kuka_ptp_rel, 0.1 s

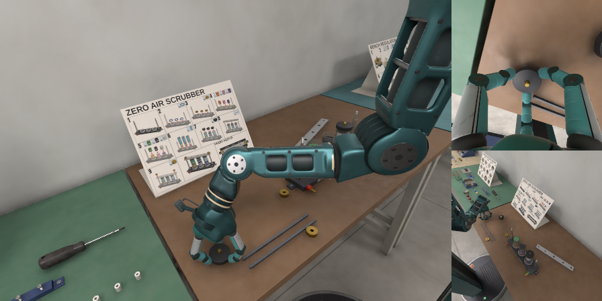R joints -48 -2 89 30 -59 129, 272 279 823, 0 0 -100, -2 -100 0, 46, tips 0 -31 152, 27 16 152, -27 16 152. Torso joints 811. Base. Camera -55 435 1336, 72 -44 -53, -56 -83 -8

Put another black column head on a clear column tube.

GRIP(31.1)
